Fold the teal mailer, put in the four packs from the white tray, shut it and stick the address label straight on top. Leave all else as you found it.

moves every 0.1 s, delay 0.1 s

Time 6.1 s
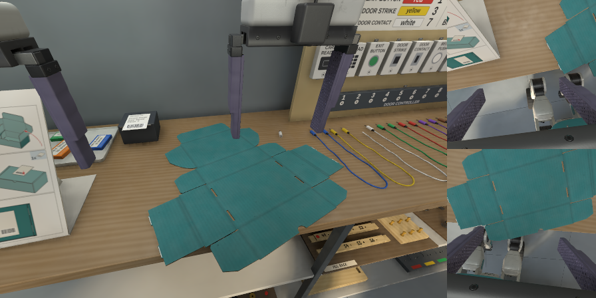C535 R524539319500600500599500512128e587484279 L438541299500600500599500513128e391486241 E492535

hold
R500498500 L500498500
R500494500e500494500 L500494500e500494500
R500489500e500488500 L500489500e500488500
R500484500e500483500 L500484500e500483500
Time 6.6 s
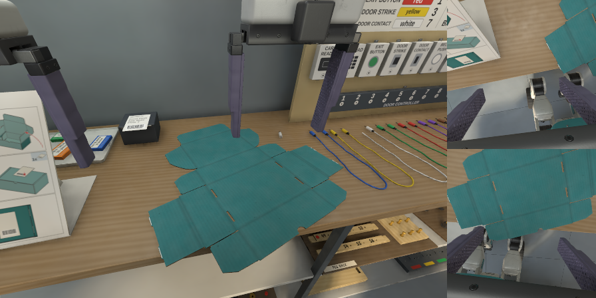C535 R524538319500600500599500512128e586485279 L438540299500600500599500513128e391487241 E492535

R500479500e500480500 L500479500e500480500
R500474500e499478500 L500474500e501478500
R500475500e499478500 L500475500e501478500
R500478500e500479500 L500478500e500479500
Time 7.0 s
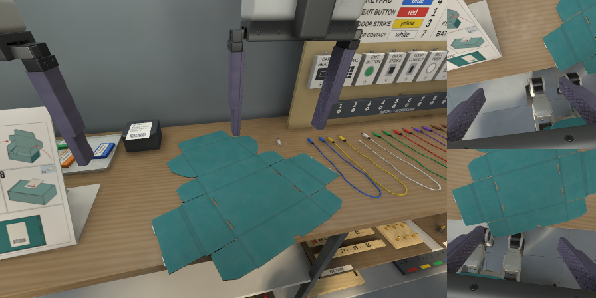C535 R524537319500600500599500512128e586485279 L438539299500600500599500513128e392487241 E492535

R500479500e500479500 L500479500e500479500
R500480500e500479500 L500480500e500479500
R500480500e500479500 L500480500e500479500
R500479500e500479500 L500480500e500479500
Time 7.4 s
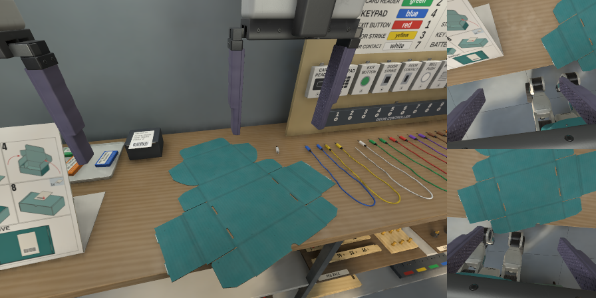C535 R524537319500600500599500512128e586485279 L438539299500600500599500513128e392487241 E492535

R500479500e500479500 L500479500e500479500
R500479500e500479500 L500479500e500479500
R500479500e500479500 L500479500e500479500
R500479500e500479500 L500479500e500479500
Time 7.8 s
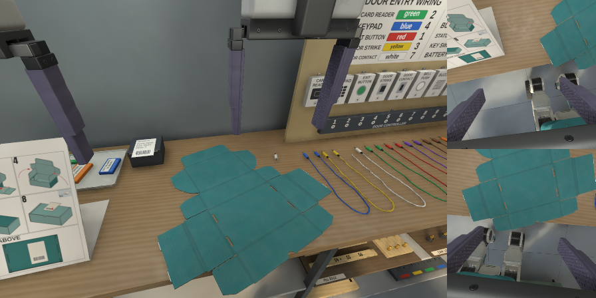C535 R524537319500600500599500512128e586485279 L438539299500600500599500513128e392487241 E492535

R500479500e500479500 L500479500e500479500
R500480500e500479500 L500480500e500480500
R500480500e500480500 L500480500e500480500
R500480500e500480500 L500480500e500480500
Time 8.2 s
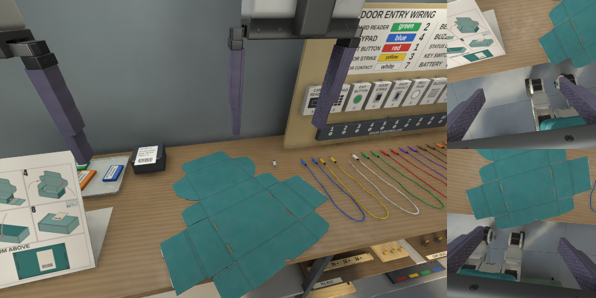C535 R524537319500600500599500512128e586485279 L438539299500600500599500513128e392487241 E492535

R500481500e500480500 L500480500e500480500
R500483500e501481501 L500483500e499481500
R500487500e502482501 L500488500e498483500
R500493500e501489501 L500494500e499490500
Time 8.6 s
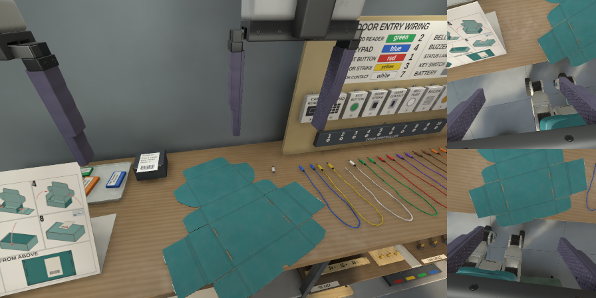C535 R524538319500600500599500512128e586485279 L438540299500600500599500513128e392487241 E492535

hold
R500500500
hold
hold
hold
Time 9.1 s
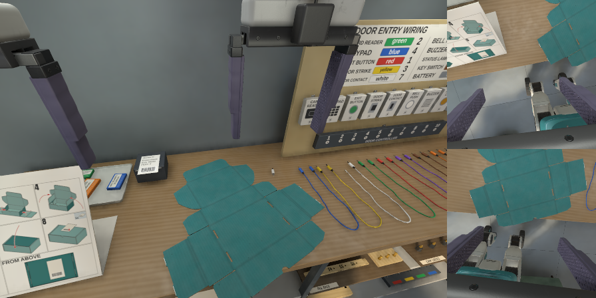C535 R524539319500600500599500512128e587484279 L438541299500600500599500513128e391486241 E492535

B500500498
B498500493
B497500485
B495500477
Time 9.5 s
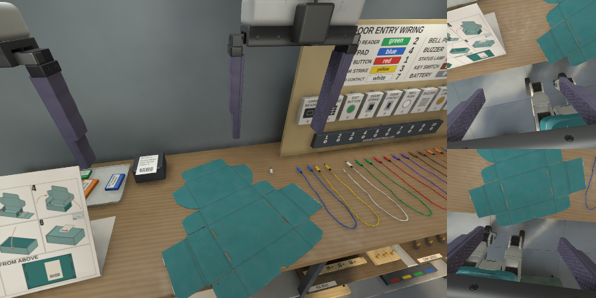C535 R524539319500600500599500512128e586484280 L438541299500600500599500513128e391486241 E492535

B493500469
R501500500 B491500461
L501499500 B490501454
B489501448
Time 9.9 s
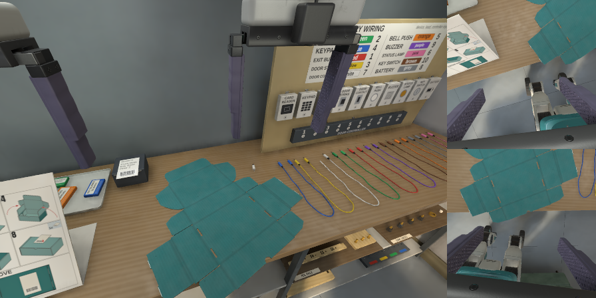C535 R524539319500600500599500512128e585484281 L438541299500600500599500513128e391486240 E492535

B488501442
B487501436
L501500500 B485501431
R501500499 B484501427
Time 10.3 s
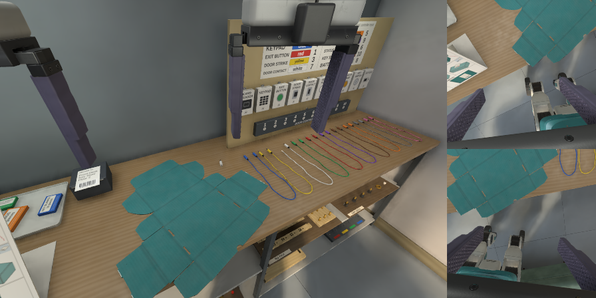C535 R524539319500600500599500512128e585484282 L438541299500600500599500513128e391486239 E492535

B484501424
B483501421
B483501419
B482501418
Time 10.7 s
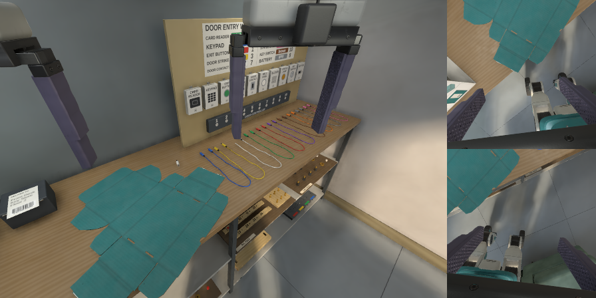C535 R524539318500600500599500512128e585484282 L438541299500600500599500513128e391486239 E492535

R500499500 B482501418
B483501418
B483502419
B483502421
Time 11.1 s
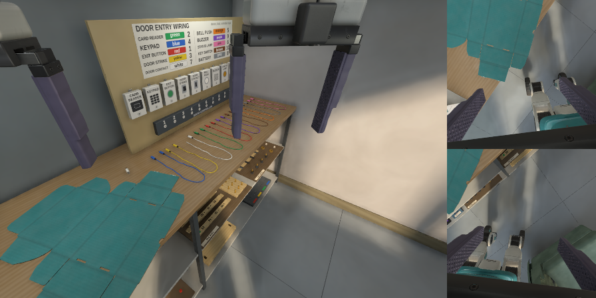C535 R524539319500600500599500512128e585484283 L438541299500600500599500513128e391486239 E492535

B484501424
B485501428
B485501432
B486501437
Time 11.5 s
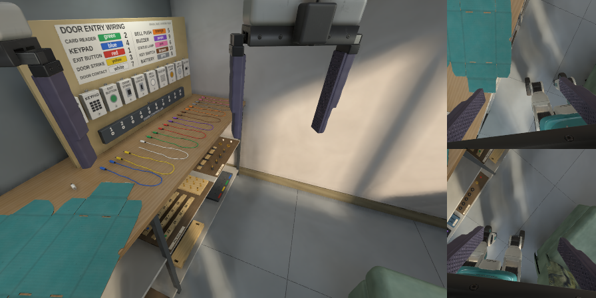C535 R524539318500600500599500512128e585484282 L438541299500600500599500513128e391486240 E492535

B488500442
B489500448
B490500455
R499500500 B492501463
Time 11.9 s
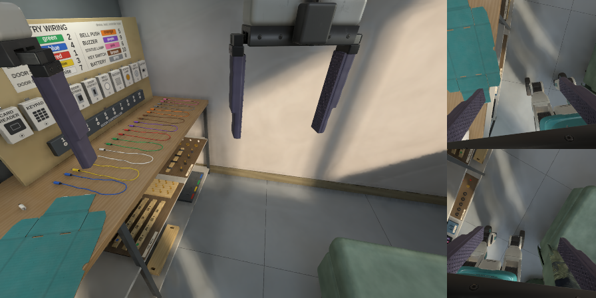C535 R524539318500600500599500512128e586484281 L438541299500600500599500513128e391486240 E492535

L499500499 B494501470
B495500477
B497500485
R500500500 L499500500
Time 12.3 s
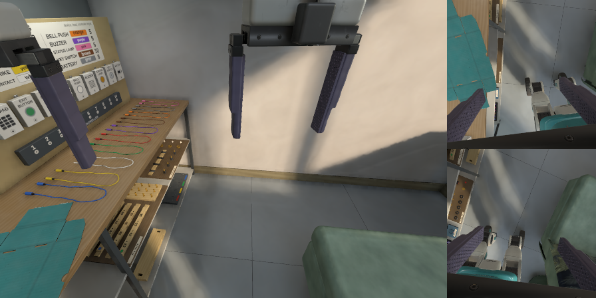C535 R524539318500600500599500512128e586484280 L438541299500600500599500513128e391486241 E492535

L499500500 B504500499
B512500500
B522500500
L500501502 B532500500
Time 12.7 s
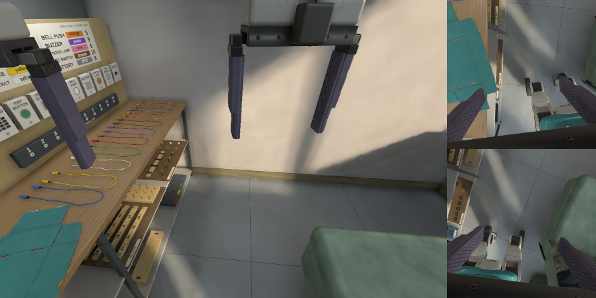C534 R524538319500600500599500512128e587484279 L438541299500600500599500513128e392486241 E492535

B542500501
B549500501
B556500500
B561500500
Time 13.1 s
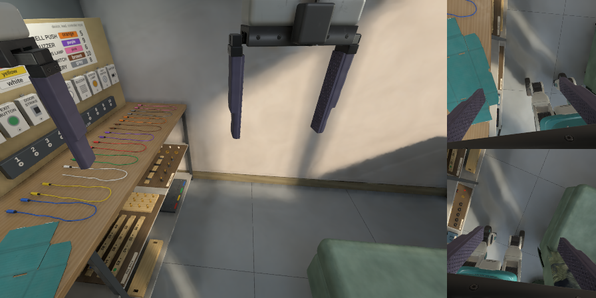C535 R524539319500600500599500512128e587484276 L438541299500600500599500513128e392486239 E492535

B565500501
B566500501
B567500501
B567500500
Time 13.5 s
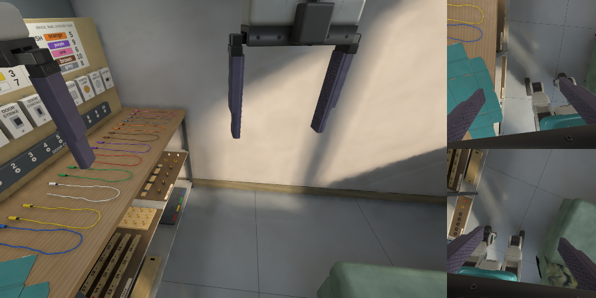C535 R524539319500600500599500512128e587484275 L438541299500600500599500513128e392486238 E492535

B565500500
B560500501
B555500501
B548500501
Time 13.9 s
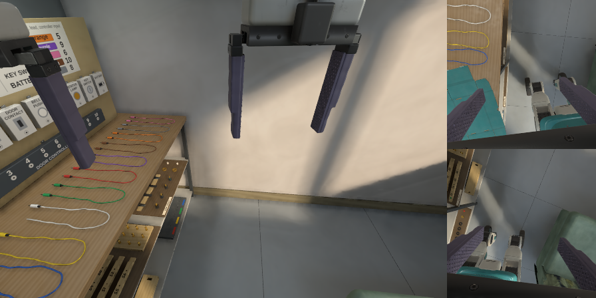C535 R524539318500600500599500512128e587484276 L438541299500600500599500513128e392486238 E492535

B540500500
B532500500
B522500500
B512500500
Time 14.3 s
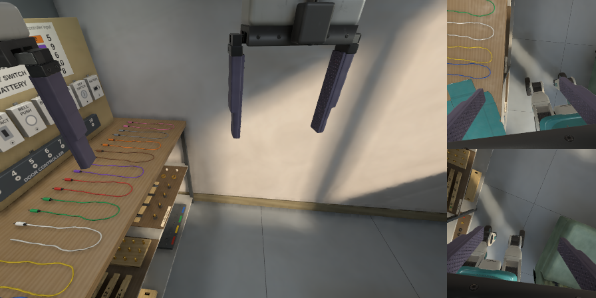C535 R524539318500600500599500512128e587484278 L438541299500600500599500513128e392486240 E492535

B504500501
B500500505
B500500511
B502500518
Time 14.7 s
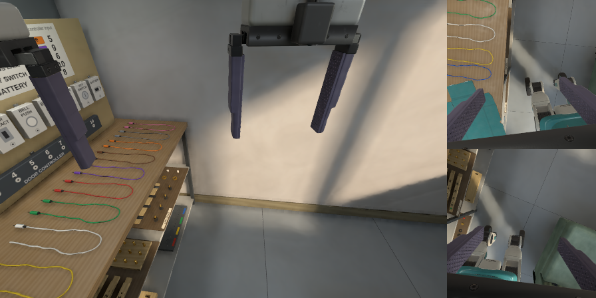C535 R524539318500600500599500512128e587484279 L438541299500600500599500513128e391486242 E492535

B503500525
R499500501 B503500531
R499500500 B504500536
L499500499 B504500541
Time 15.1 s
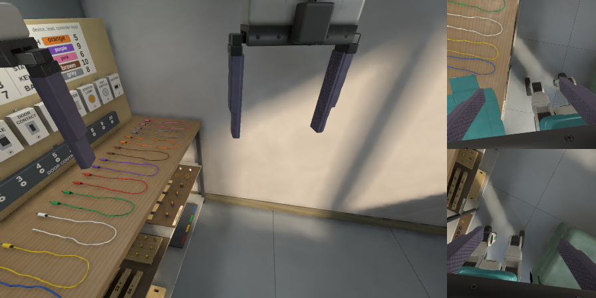C535 R524539319500600500599500512128e587484278 L438541299500600500599500513128e392486243 E492535

L499500500 B505500547
R499500500 B505500552
B505500557
B505500562
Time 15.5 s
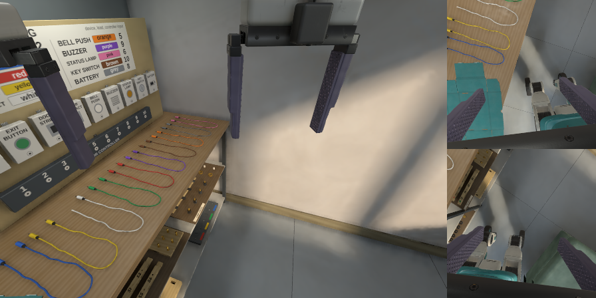C535 R523539319500600500599500512128e588484277 L438541299500600500599500513128e392486243 E492535

B506501566
B507501570
L499500500 B507500573
B507500576
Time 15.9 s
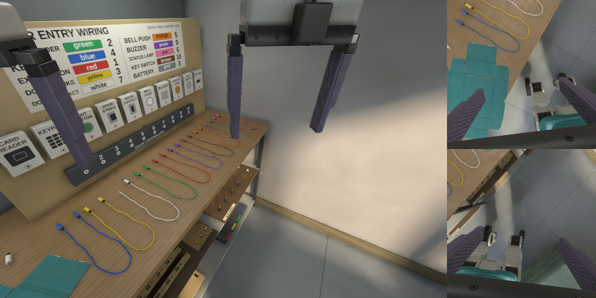C535 R523539319500600500599500512128e588484277 L438541299500600500599500513128e392486244 E492535

R500500500 B507501579
B507501581
B508500583
B508500584
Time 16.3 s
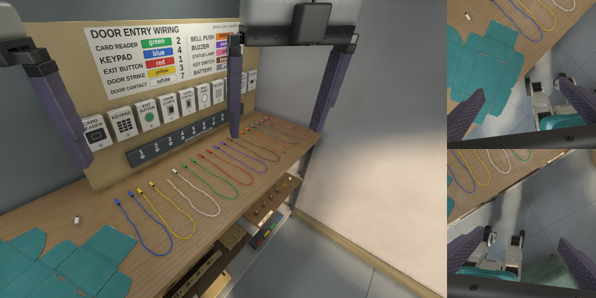C535 R523539319500600500599500512128e588484276 L438541299500600500599500513128e392486244 E492535

B508501584
B508501584
B508501584
B507501584
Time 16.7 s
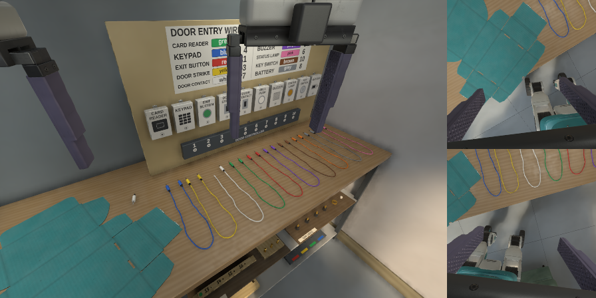C535 R523539319500600500599500512128e588484276 L438541299500600500599500513128e392486244 E492535

B507500583
L500500499 B507500581
B507500578
B507501576
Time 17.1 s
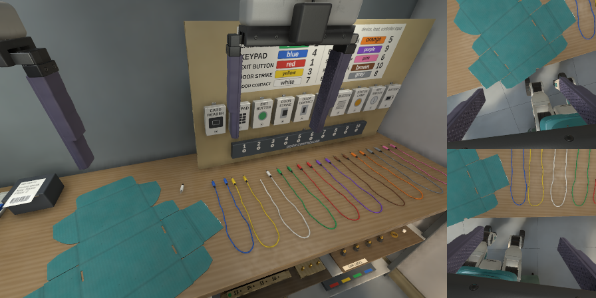C535 R523539319500600500599500512128e588484277 L438541299500600500599500513128e392486244 E492535

B507501573
B507500569
B506500565
B505500561
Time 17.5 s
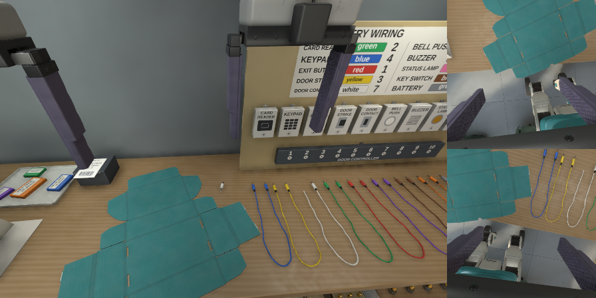C535 R523539319500600500599500512128e588484277 L438541299500600500599500513128e392486244 E492535

B505501557
L500500500 B505500552
B505500547
R501500500 B504500541
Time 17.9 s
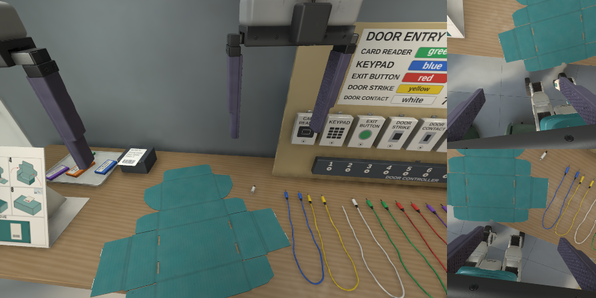C535 R523539319500600500599500512128e587484278 L438541299500600500599500513128e392486243 E492535

B503500535
L500500500 B502500529
R501500499 B502500524
B502500518
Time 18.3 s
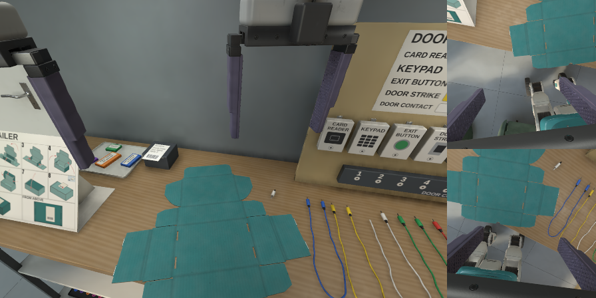C535 R523539319500600500599500512128e587484279 L438541299500600500599500513128e391486242 E492535

R501500500 L501500501 B501500511
hold
hold
hold
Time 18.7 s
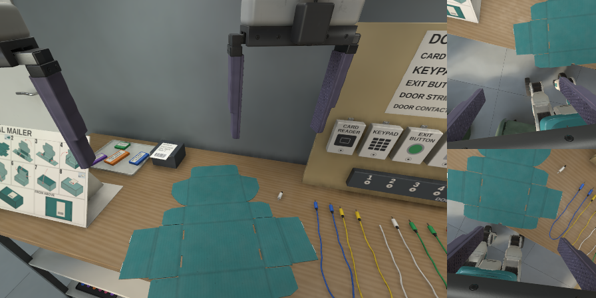C535 R524539318500600500599500512128e587484279 L438541299500600500599500513128e391486242 E492535

hold
hold
E507507
E528527
E553551
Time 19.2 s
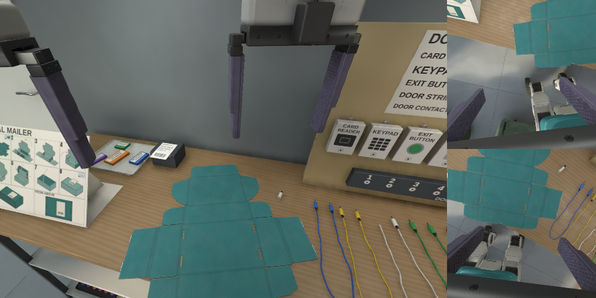C535 R524539318500600500599500512128e587484279 L438541300500600500599500512128e391486242 E493535

E568565
E560558
hold
hold
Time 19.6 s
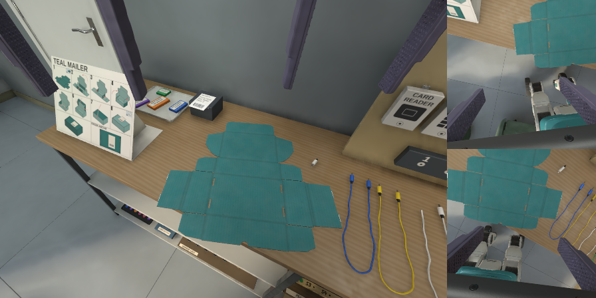C548 R545534313500600500599500488128e597479260 L457536315500600500599500488128e398481271 E507549

hold
hold
hold
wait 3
L501502502
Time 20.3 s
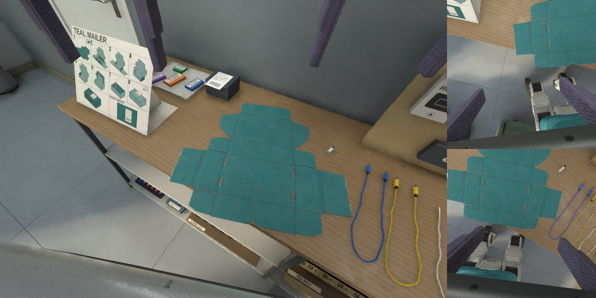C551 R550533311500600500598500482128e598478255 L462535319500600500598500482128e401480278 E510552

L502504506501501501500
L503507510e503505510
L504511514502502501500e504509515
L506514518503503502500e505512517
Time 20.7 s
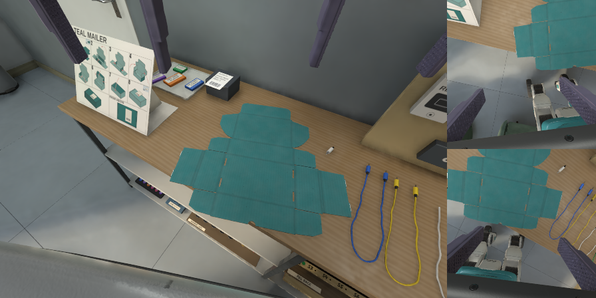C551 R550533311500600500598500482128e598478255 L463537322499600501598501481128e402481280 E510552

L508517521503503502500e507514520
L510521524503503501500e508517523
L511524527504503501500e508520524
L512527528504504501500e509524525
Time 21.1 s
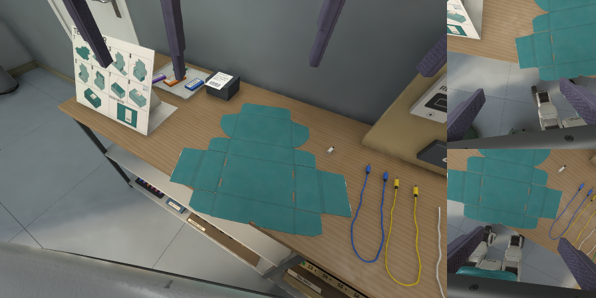C551 R550533311500600500598500482128e598478255 L467545331497600506597505476128e405487289 E510552

L514530528504504500500e509528525
L516532529505503499500e509532525
L516534528505502498500e508535523
L516536527504502498500e509537521
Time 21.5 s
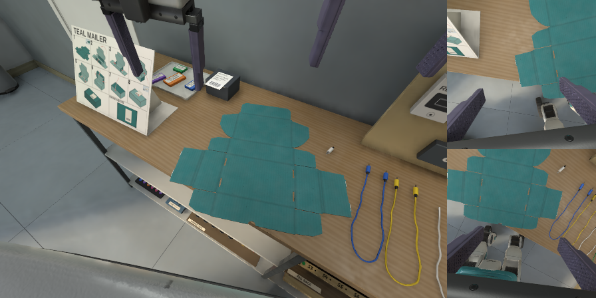C551 R550533311500600500598500482128e598478255 L474558344497599512596506472128e409499300 E510552

L516538525504502498500e509540519
L515539523504501497500e508542516
L512540521503500497500e506542512
L510540518503499497500e506540509
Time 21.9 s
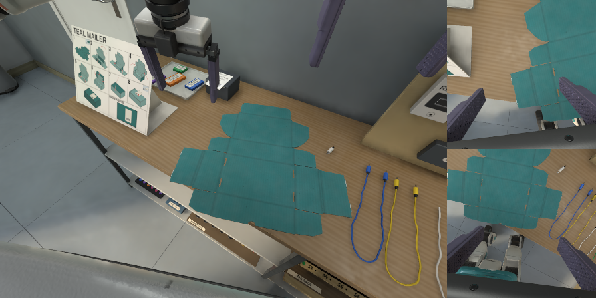C551 R550533311500600500598500482128e598478255 L480575354501599516595504470128e413516308 E510552

L508538516503498497500e505539506
Re500500500 L506536513502497497500e504539503
L504534511502497498500e504536501
L502532508502498499500e503531499
